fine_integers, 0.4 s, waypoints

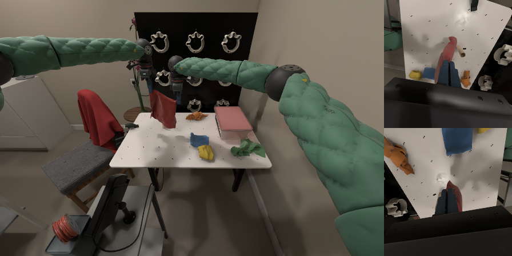R 923 112 259, 0 0 -100, -100 -3 0, 2. L 918 271 330, 0 0 -100, 100 4 0, 2. Base. Head 2 36. Camera 155 7 636, 80 3 -60, 4 -100 0
92347,11188,25856,22554,-21833,45,236,91790,27115,33050,21770,22603,-56,209,0,0,0,353,6297

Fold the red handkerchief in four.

91906,11173,25608,22538,-21824,27,14,91346,26133,36239,21845,22610,-68,297,-22,48,2,215,6136
